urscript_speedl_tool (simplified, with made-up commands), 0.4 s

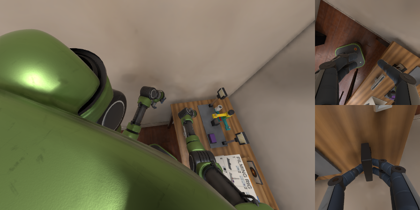R 264 961 383, 1 91 41, -100 0 2, 12, tips 0 -14 144, 12 15 146, -12 15 146. L 6 796 391, 0 100 0, 84 1 54, 46, tips 0 32 145, 12 -31 146, -12 -31 147. Base. Camera 1029, 0 90 43, 100 0 0

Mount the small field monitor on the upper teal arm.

right: speedl(in_tool([-0.004, 0.000, -0.009, 0.00, 0.00, 0.00]), a=5)
right: rq_move(254)
right: set_thumb([0.000, 0.000, 0.000])
right: set_index([0.000, -0.004, -0.001])
right: set_middle([0.000, -0.007, -0.003])
left: speedl(in_tool([0.000, 0.000, 0.000, 0.00, 0.00, 0.00]), a=5)
left: rq_move(161)
left: set_thumb([0.000, 0.000, 0.000])
left: set_index([0.000, 0.000, 0.000])
left: set_middle([0.000, 0.000, 0.000])
set_base([0.000, 0.000, 0.000])
